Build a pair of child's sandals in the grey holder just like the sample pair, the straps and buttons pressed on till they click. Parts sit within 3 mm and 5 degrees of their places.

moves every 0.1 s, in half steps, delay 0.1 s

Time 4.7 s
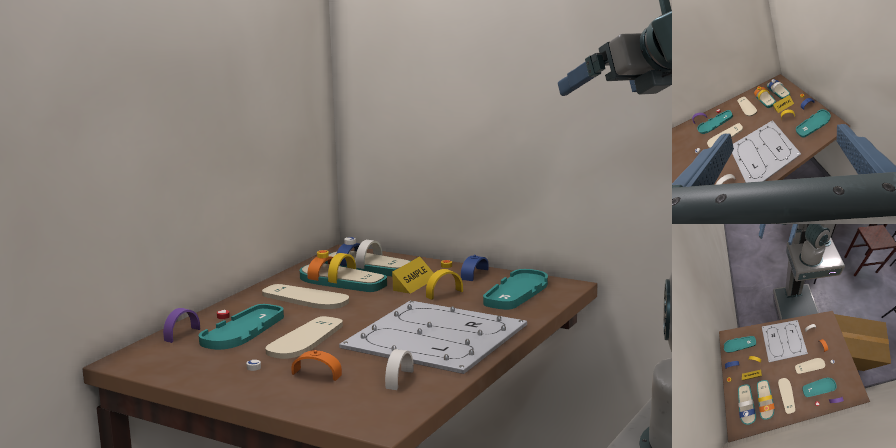C515 R586559630459547578590507543110e590512500

hold
B500500494
B500500480
B500500460
R502500500 B500500443
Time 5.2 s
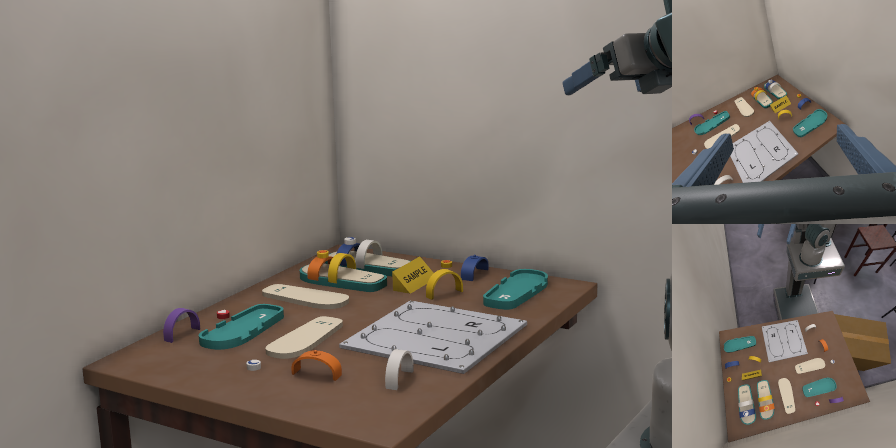C515 R589559630462547580591507540110e590512500

B500500435
R502500500 B500500436
B500500444
B500500459
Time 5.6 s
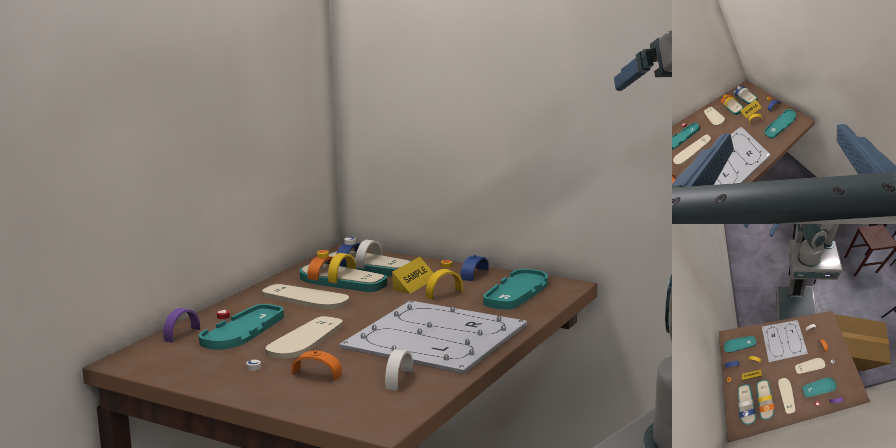C515 R609559632476547585597507523110e587512504

B500500479
R498500500 B505500499
B517500516
B532501530
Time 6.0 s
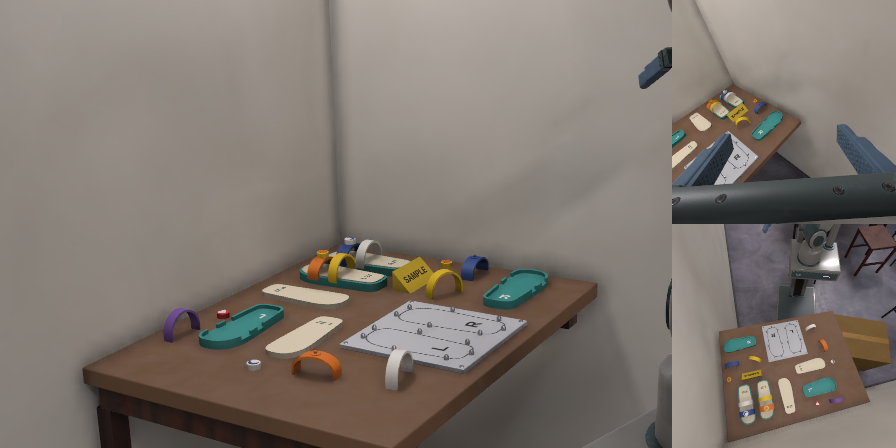C515 R615558632481547586598507518110e586512506

R495502505 B546502542
R495500503 B556503549
R496500501 B562503551
B562503550
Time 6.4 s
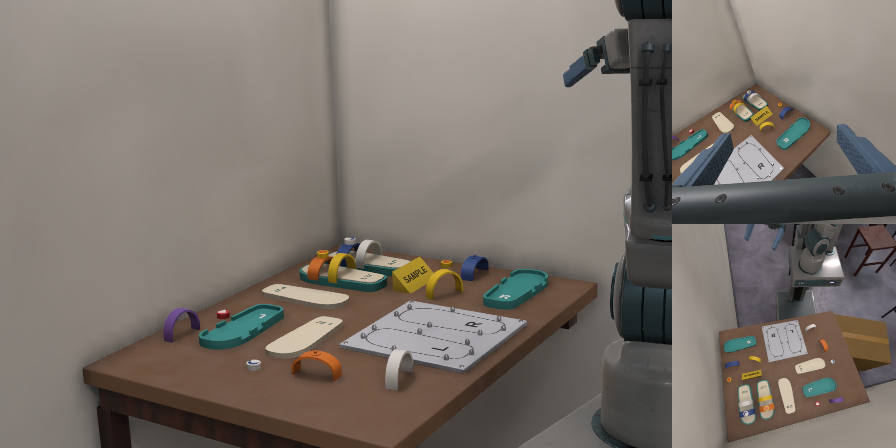C515 R587558646470547583595507530110e575512515

B556502546
B547502540
B535501529
B520501517
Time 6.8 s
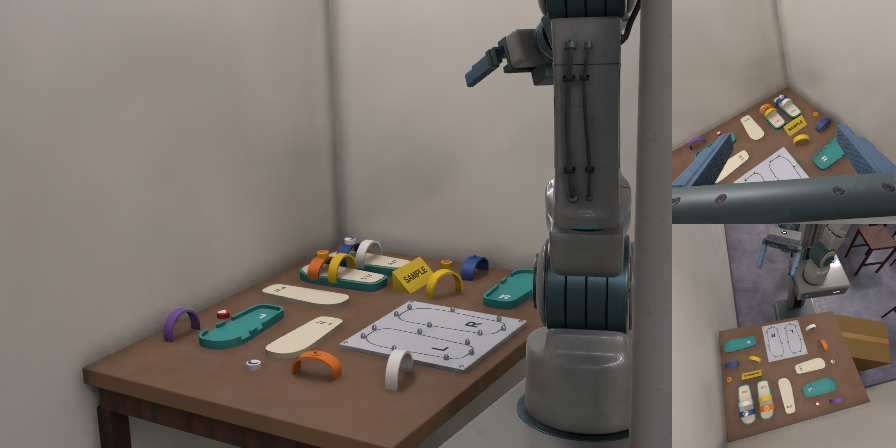C515 R555559658460547579591507542110e560512527

R506498500
hold
hold
hold
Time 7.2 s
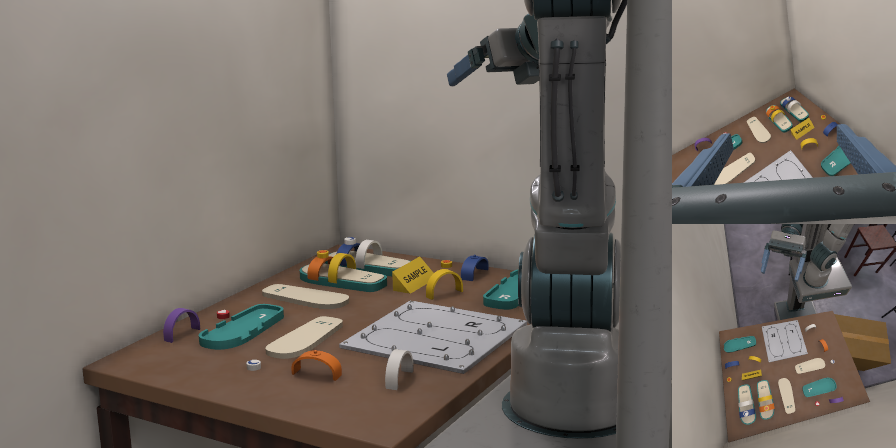C515 R551558659459547578590507543110e556512530

hold
hold
hold
R500500502
R497498505500498500500
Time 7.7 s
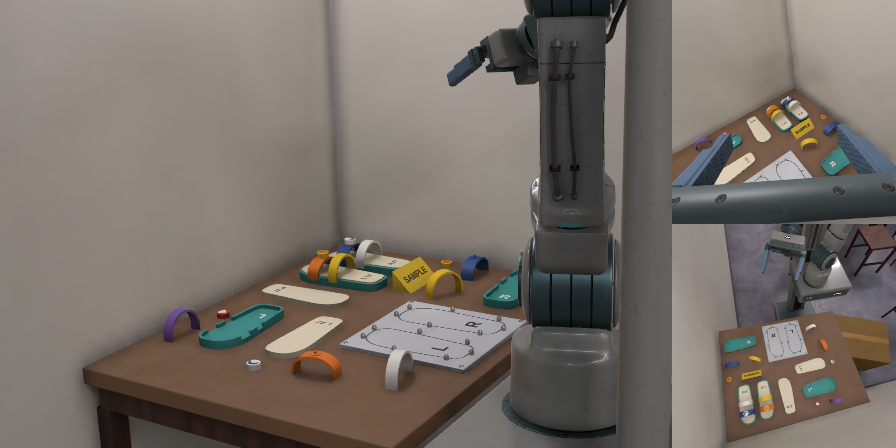C515 R551558659459547578590507543110e556512530

R493496513500494498500
R489494518500490498500
R485494525499486498500
R482492530499484496500
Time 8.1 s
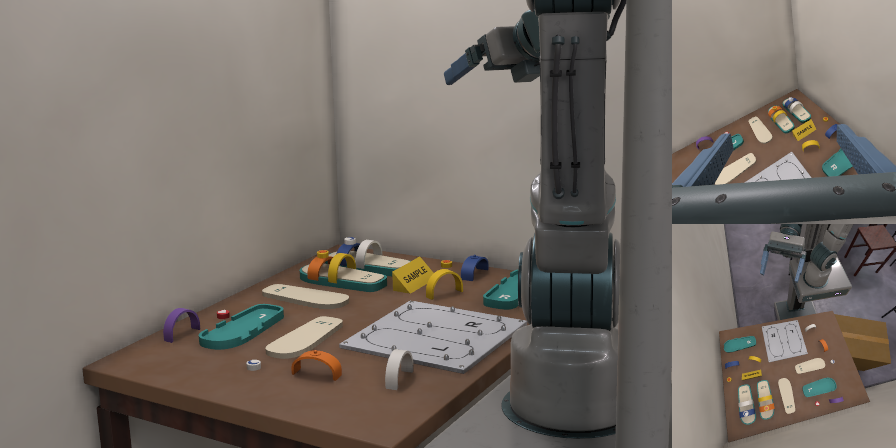C515 R550558662456547577588506547110e557511532

R476494537501482496500
R471494542501478494500
R467496547501476494500
R464500553500472494500
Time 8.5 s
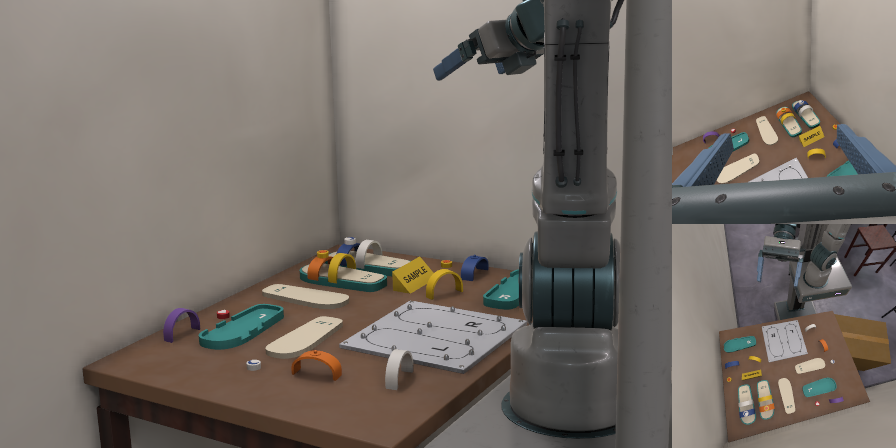C515 R545556669448549570582503558110e560509543

R459504555500470492500
R454508558502468492500
R445516560502466492500
R441524561502464490500
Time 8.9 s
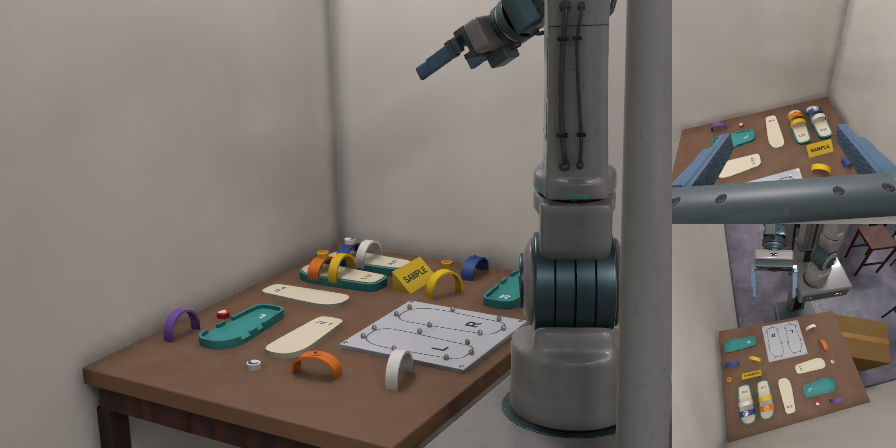C515 R537557680438552558568499573110e563507560

R436532562503462488500e494516610
R431538559503460488500e484524611
R422548554501458488500e473532613
R421558550501458488500e469540612
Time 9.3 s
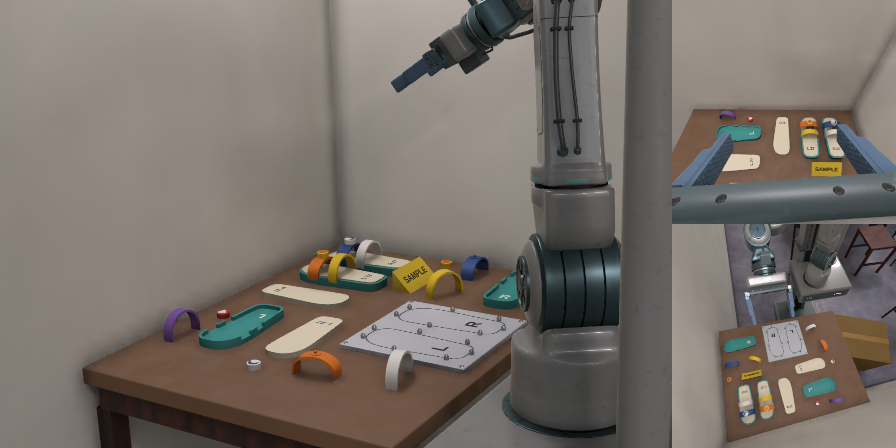C515 R524563692428556541545493589110e563510582

R416566545503456488500e462548608
R412576537503456486500e455556604
R408582528503454486500e448562598
R406588519503454486500e442568590
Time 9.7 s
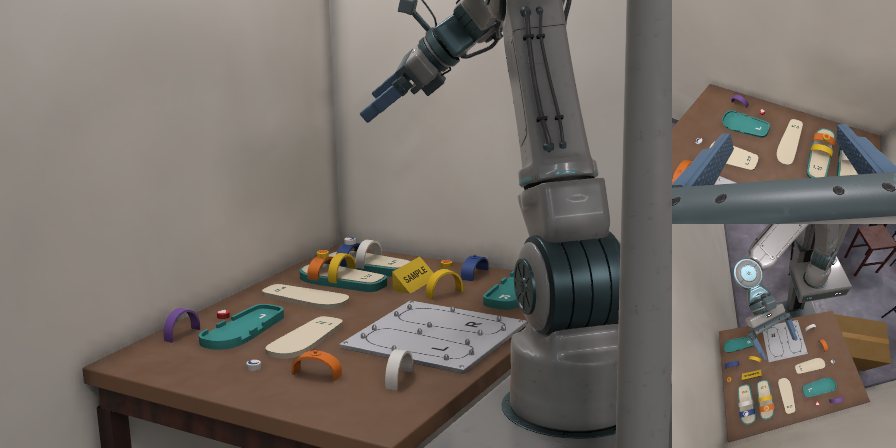C515 R507577701424563518515489598110e555520605

R407594509501454488500e438574581
R407598499501454488500e436580572
R411600492501454488500e434582564
R414600482501454488500e433584553
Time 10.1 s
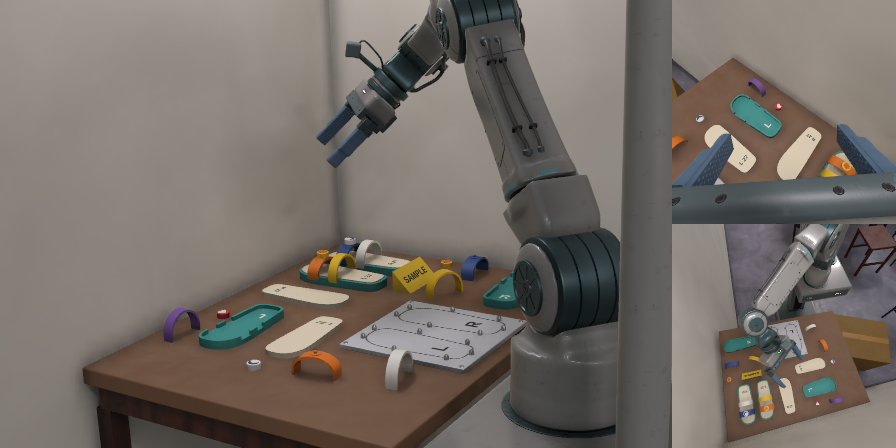C515 R487596704429570494480488597110e543535622

R420600475501456488500e433586543
R426598468501458490500e436586533
R431592462500460492500e440580526
R439588457498460491500e444578519
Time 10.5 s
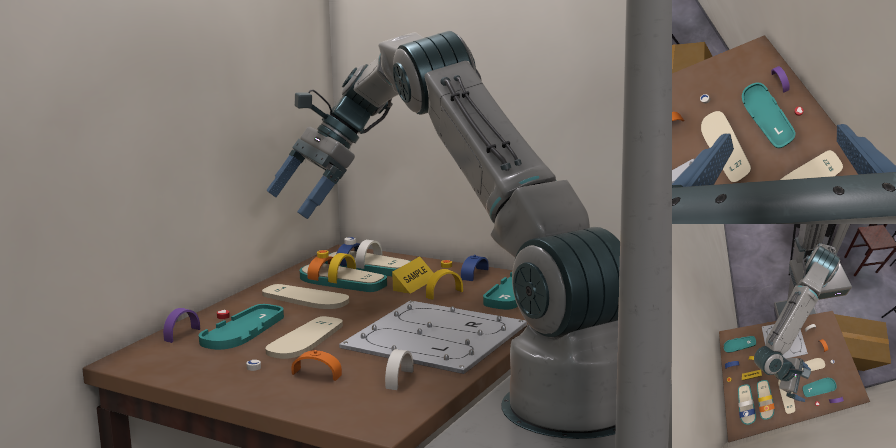C515 R471616699440575473450491586110e529553632

R445582457498464491500e447576513
R451578456498466491500e452574508
R459570458500470494500e458564504
R467560460499474496500
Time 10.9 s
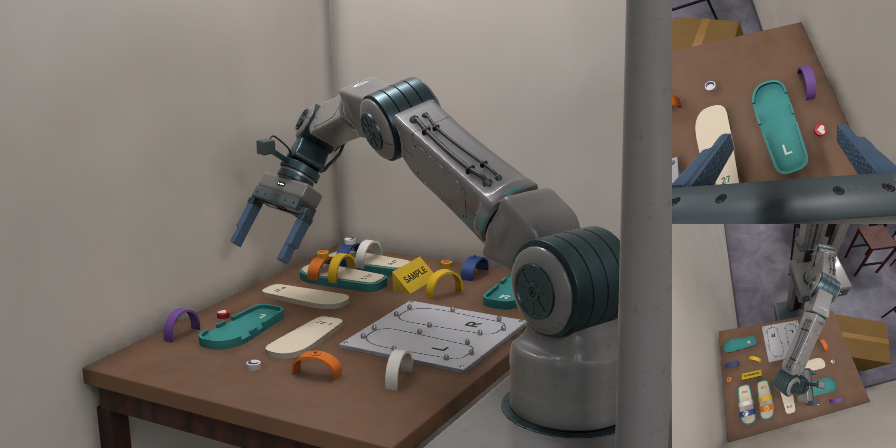C515 R459634690454578458428496570110e518569635

R472550464499478496500
R479542470499480496500
R484534475499484498500
R490524483499490498500
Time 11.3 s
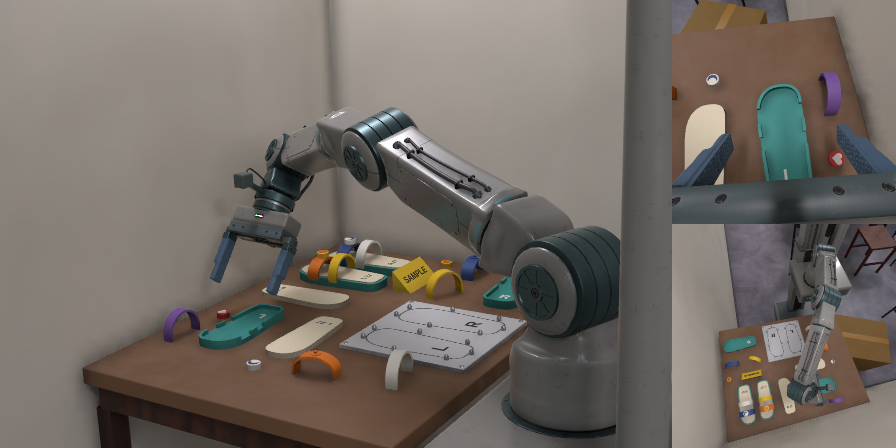C515 R453645683465580451417499556110e512579635

R494512490499494498500
R497504495
hold
hold
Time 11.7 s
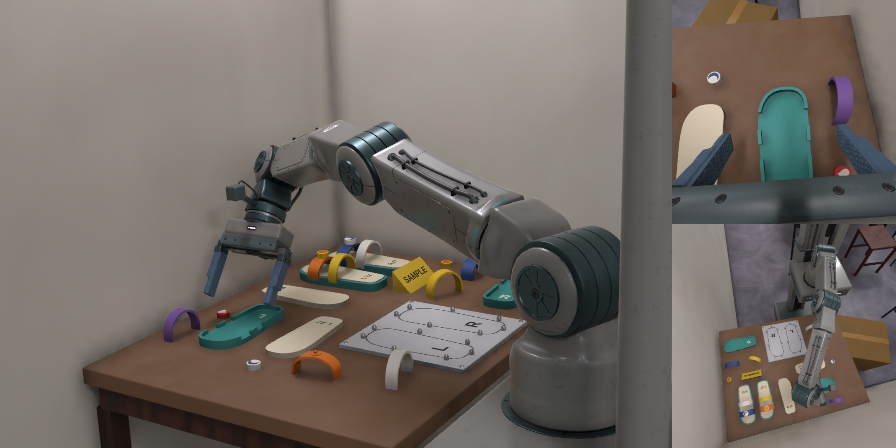C515 R452648680469579448414500552110e510583635

hold
R494514490500500500482
R489528481
R485538471
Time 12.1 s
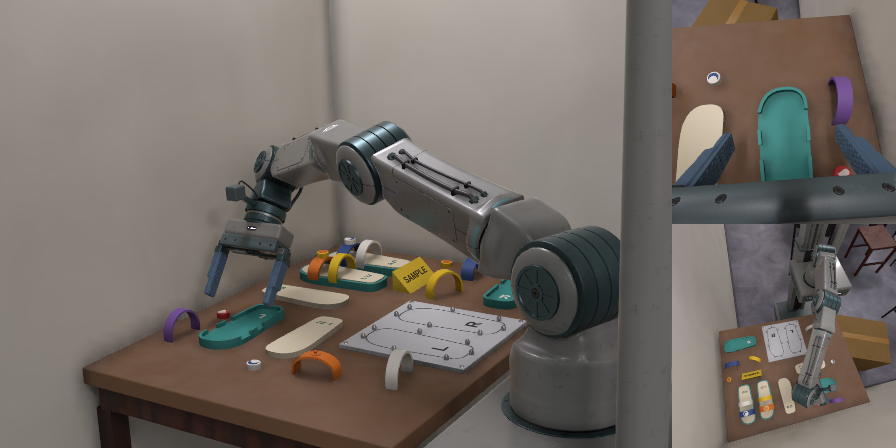C515 R451649680469580448415500552093e510582634

R484538473
R486534476
R489530481e485502488
R493522486e487500488
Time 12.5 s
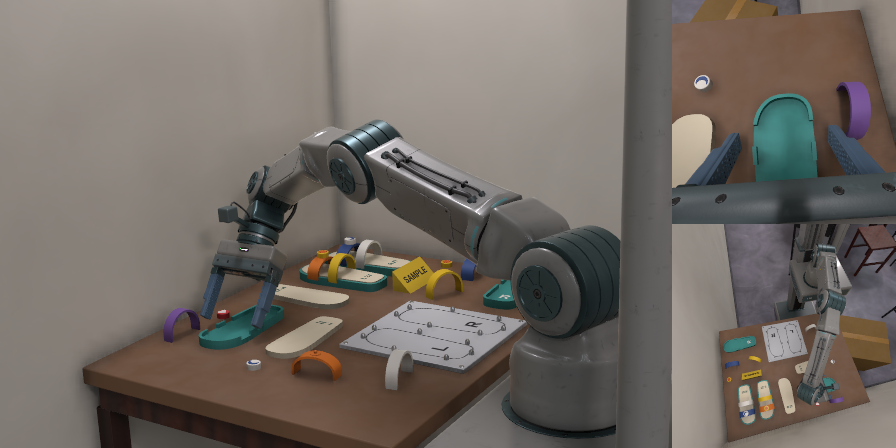C515 R448656674469579448414500552092e507581632

R494514490
R497506495
hold
R500500500
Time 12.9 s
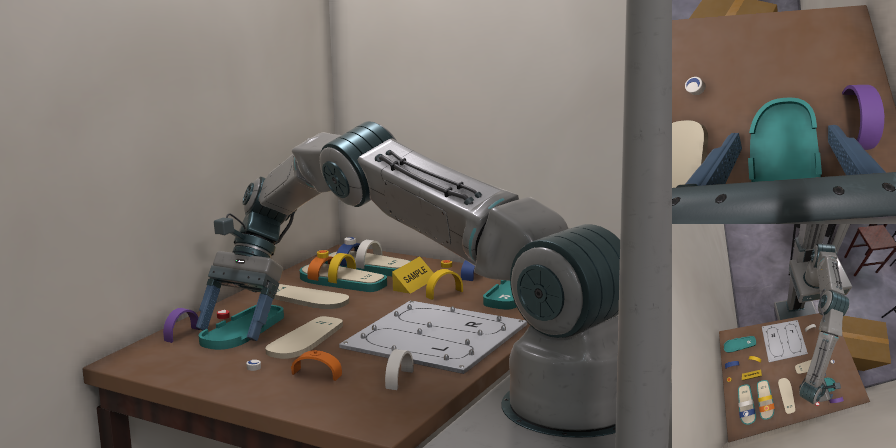C515 R447660672469580448414500552092e505582630

hold
R500500500500500500460
R500500500500500500460
R500500500500500500460
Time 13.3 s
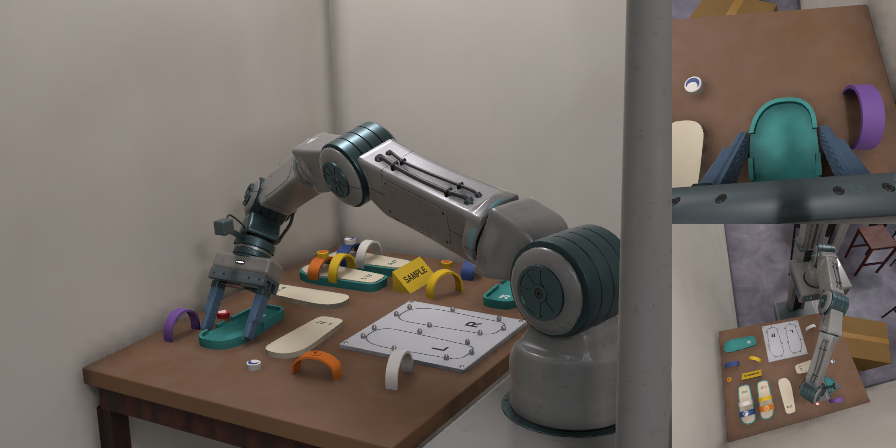C515 R447660672469580448414500552071e505582630

R500500500500500500490
R502500500500500500490
R502500500500500502490
hold
hold
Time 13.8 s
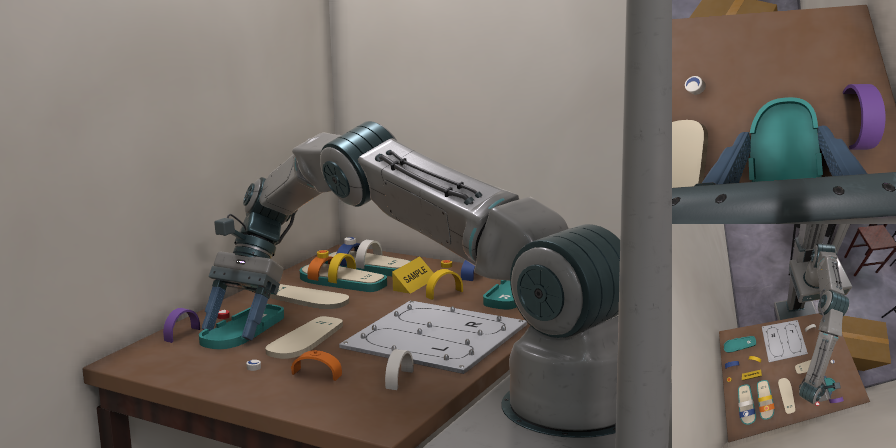C515 R447660672468579448414500552071e505582630

R498500500500500500500
hold
hold
hold
R507476498500506500500
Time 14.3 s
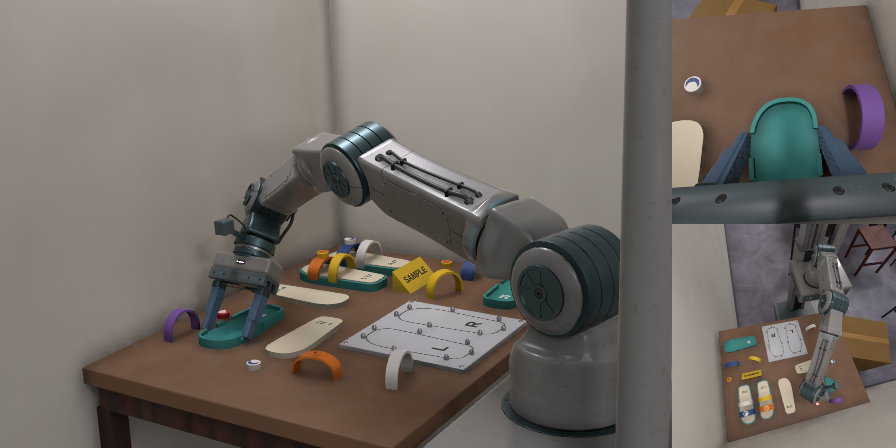C515 R447660672469579448414500552071e505582630

R515456498500512500500
R531448493500522500500
R544460491500530500500
R552470489500536500500
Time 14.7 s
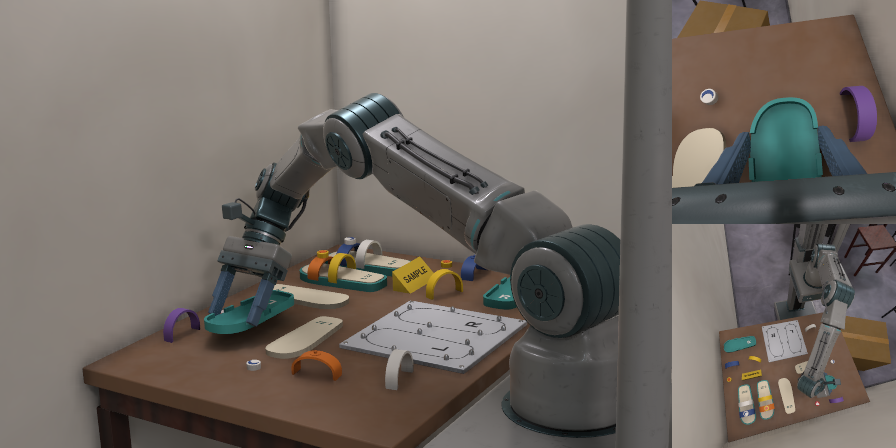C515 R451652671463579452421500561071e506571628

R552476489500538500500
R552484489500538498500
R554488491500538498500
R554488489498538500500
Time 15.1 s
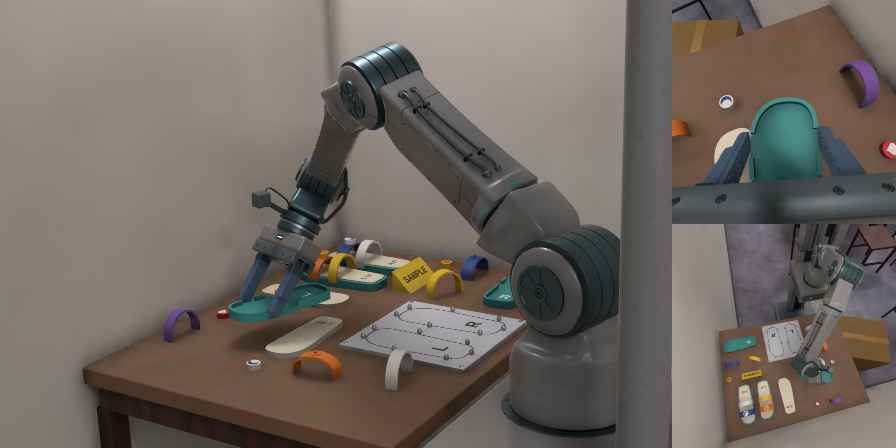C515 R462648669451580464440500580071e512553622

R554490491498538500500
R554494491500538500500
R554494491500538500500e524456471
R556496490500538500500
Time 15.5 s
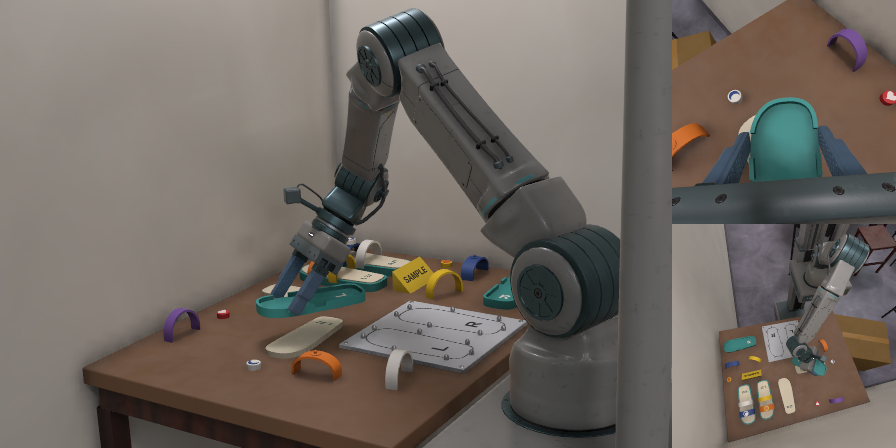C515 R473646667443579478464500593071e518542616

R554496489500538498500
R556496492500538498500
R556496492500538500500
R558500492500538500500
